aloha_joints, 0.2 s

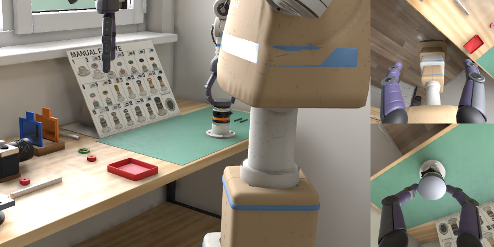R joints 49 113 -108 92 -32 14 53, 29 -673 118, 0 0 -100, 94 34 0, 53, tips 0 -35 146, 0 35 146. L joints 124 -13 -104 78 -74 36 -87, 347 -13 351, 0 0 -100, 0 -100 0, 126, tips 0 75 146, 0 -74 147. Torso joints 574. Base. Camera 260 1179 546, -6 -96 -26, -100 5 3
[2.156, -0.233, -1.822, 1.369, -1.296, 0.626, -1.522, 1.00, 0.000, 0.075, 0.146, 0.000, -0.074, 0.147, 0.847, 1.977, -1.881, 1.598, -0.564, 0.246, 0.930, 0.42, 0.000, -0.035, 0.146, 0.000, 0.035, 0.146, 0.574, 0.000, 0.000, 0.000]

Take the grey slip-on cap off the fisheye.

[2.156, -0.234, -1.822, 1.369, -1.296, 0.625, -1.522, 1.00, 0.000, 0.075, 0.146, 0.000, -0.074, 0.147, 0.845, 1.982, -1.878, 1.598, -0.566, 0.250, 0.926, 0.31, 0.000, -0.016, 0.142, 0.000, 0.002, 0.136, 0.575, 0.000, 0.000, 0.000]
